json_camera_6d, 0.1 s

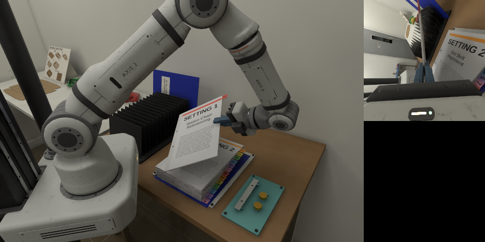R 125 3 791, -69 9 72, 58 66 48, 4. Base. Camera 609, -8 -87 -49
{"arm": {"position": [0.125, 0.003, 0.791], "rotation": [0.433, -0.750, 0.500, 0.584, 0.656, 0.478], "gripper": 0.004}, "base": [0.000, 0.000, 0.000]}

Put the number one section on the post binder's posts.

{"arm": {"position": [0.134, 0.029, 0.790], "rotation": [0.582, -0.658, 0.478, 0.481, 0.752, 0.450], "gripper": 0.000}, "base": [0.000, 0.000, 0.000]}
